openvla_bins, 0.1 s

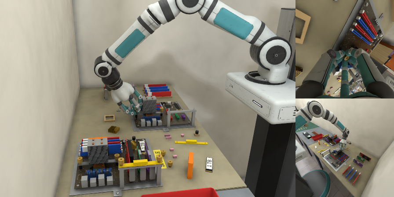R -58 50 1152, 46 70 55, 88 -28 -39, 16, tips 0 -13 148, 15 -5 147, 11 16 146, -9 12 148, -14 -4 147. Base. Camera 1332, 1 -93 -38

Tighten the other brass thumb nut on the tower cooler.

128 128 128 128 128 128 0 128 127 128 130 128 129 129 129 129 128 129 129 127 127 129 128 128 128
